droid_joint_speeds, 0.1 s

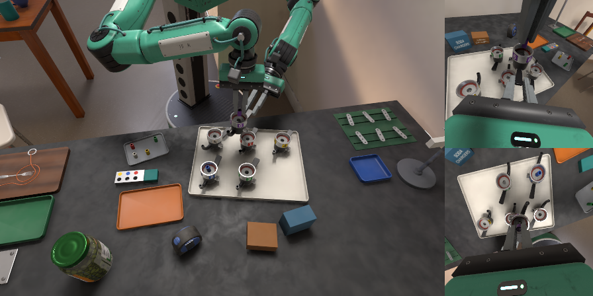R joints 60 60 -50 99 69 -104 -98, 600 -444 184, 10 -11 -99, -79 -61 -1, 11. L joints 67 -11 -84 62 -94 29 -23, 591 -371 121, 11 -87 -49, -99 -13 0, 17. Torso joints 583. Camera 902 -853 655, -41 46 -79, 74 67 0

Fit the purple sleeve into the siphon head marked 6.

[-0.05, 0.01, -0.01, 0.00, -0.02, 0.05, 0.00, 1.00, 0.00, 0.00, 0.00, 0.00, 0.00, 0.00, 0.00, 1.00, -0.001]
